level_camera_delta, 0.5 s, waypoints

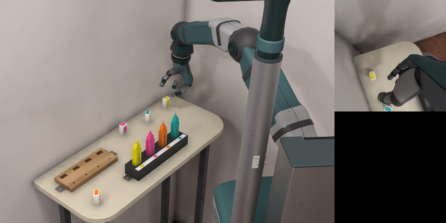R 38 980 1593, -61 77 17, 76 63 -13, 23, tips 15 20 125, 15 73 126, 7 44 74. Base. Camera 1083, 2 56 83, 100 -3 0

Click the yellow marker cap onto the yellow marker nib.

R495513534493556498499t500500500i500500500m500500500 B500500500
